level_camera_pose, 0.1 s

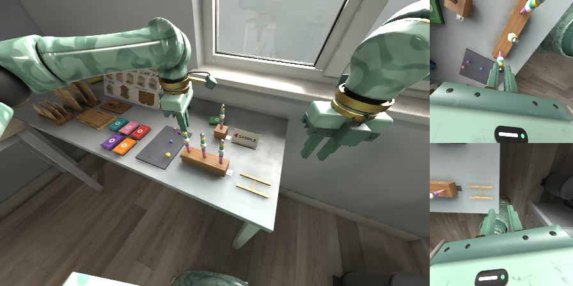R 230 263 204, -1 100 0, 99 1 -14, 26. L -94 293 336, 0 100 1, -14 1 -99, 12. Base. Camera 475, 0 74 67, 100 0 0
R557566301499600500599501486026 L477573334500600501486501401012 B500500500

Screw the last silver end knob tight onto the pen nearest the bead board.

L476574334500600501486501401007
